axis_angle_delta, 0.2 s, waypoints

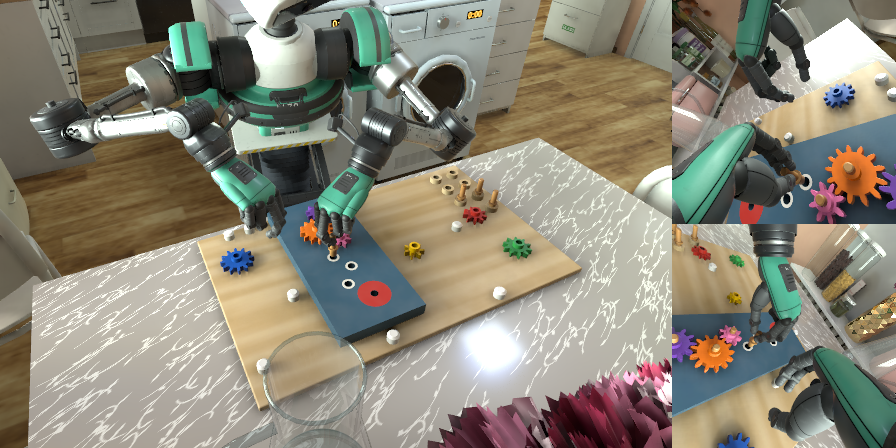R 522 -127 904, 0 0 -100, 71 71 0, 27, tips 15 26 124, 24 68 125, 6 68 125, -10 40 66, -21 39 60. L 541 1 867, 2 -4 -100, -50 86 -4, 3, tips 15 -38 124, 23 -55 125, 5 -57 125, -10 -42 56, -22 -42 51. Base. Camera 1172 -166 1447, -74 20 -65, 27 96 0

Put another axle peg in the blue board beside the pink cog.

right position: 0.0 0.0 0.0; gripper: 2.8; thumb: 0.0 0.0 0.0; index: 0.0 0.0 0.0; middle: 0.0 0.0 0.0; ring: 0.0 -0.1 -0.1; little: -0.1 0.0 -0.1
left position: 0.0 0.1 -0.1; rotation: -0.59 0.81 0.02 0.3; gripper: 0.0; thumb: 0.1 -1.0 -0.3; index: -0.1 0.6 -0.2; middle: 0.0 0.6 -0.3; ring: 0.0 0.0 0.0; little: 0.0 0.0 0.0
base: 0.0 0.0 0.0
